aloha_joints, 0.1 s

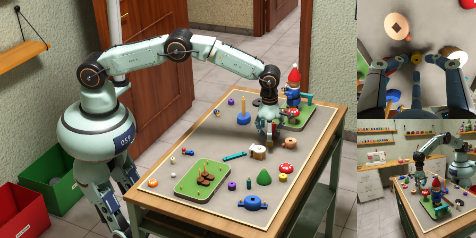R joints -16 61 50 -2 63 146, 644 190 59, 0 0 -100, -63 -78 0, 42, tips 0 -29 147, 25 15 146, -25 14 146. Torso joints 306. Base. Camera 1229 -1314 1126, -47 71 -52, 86 51 -9
[-0.284, 1.063, 0.877, -0.035, 1.107, 2.544, 0.29, 0.000, -0.029, 0.147, 0.025, 0.015, 0.146, -0.025, 0.014, 0.146, 0.306, 0.000, 0.000, 0.000]

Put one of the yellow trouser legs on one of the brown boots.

[-0.283, 1.084, 0.876, -0.035, 1.087, 2.544, 0.30, 0.000, -0.029, 0.147, 0.025, 0.015, 0.146, -0.025, 0.014, 0.146, 0.306, 0.000, 0.000, 0.000]
